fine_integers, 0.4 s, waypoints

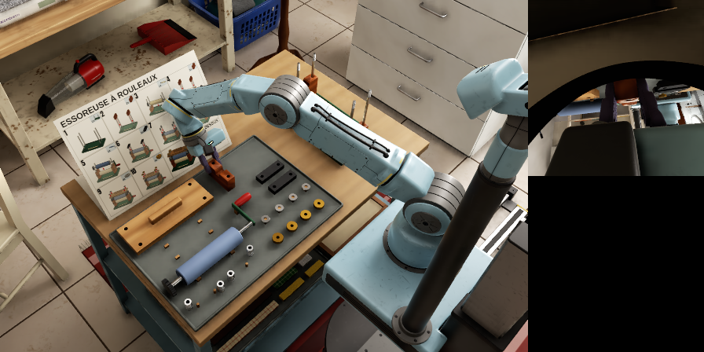R 605 221 42, -50 1 -86, 0 -100 -1, 25. Base. Camera -168 756 1168, 45 -43 -78, -69 -72 0
60524,22065,4243,-30257,25,8145,2545,0,0,0

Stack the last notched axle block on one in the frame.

59108,19151,12899,-30312,1632,7533,0,0,1,0
